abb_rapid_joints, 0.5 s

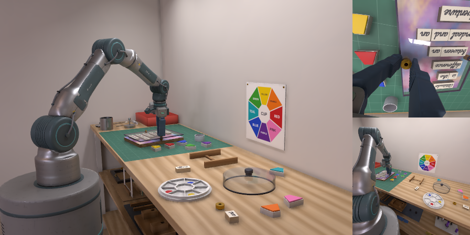R joints -28 39 83 5 53 38, 589 320 55, 3 10 -99, 23 97 10, 23. Torso joints 56. Base. Camera -107 -1209 414, 45 88 -16, 88 -46 -3
MoveAbsJ [-28.2,39.2,83.4,5.3,53.4,38.2], vmax, fine, tool0;
g_MoveTo 23.0;
Set_torso [56.1];
Set_base [0.0,0.0,0.0];

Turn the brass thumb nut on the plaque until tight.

MoveAbsJ [-29.5,38.6,84.6,-2.9,50.8,113.1], vmax, fine, tool0;
g_MoveTo 13.7;
Set_base [0.1,-0.1,0.0];
